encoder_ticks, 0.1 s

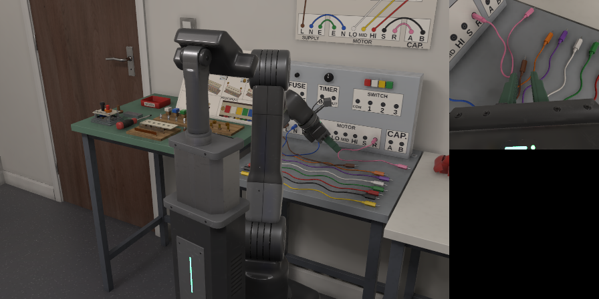R joints -28 21 99 -53 59 104, 556 46 81, 49 -51 -71, -73 -68 -1, 21. Torso joints 217. Base. Camera -795 -580 671, 71 59 -38, 63 -78 -2
1732,2282,3180,1447,2715,3227,21,217,0,0,2048

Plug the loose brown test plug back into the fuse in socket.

1763,2323,3174,1433,2711,3271,21,217,0,0,2048
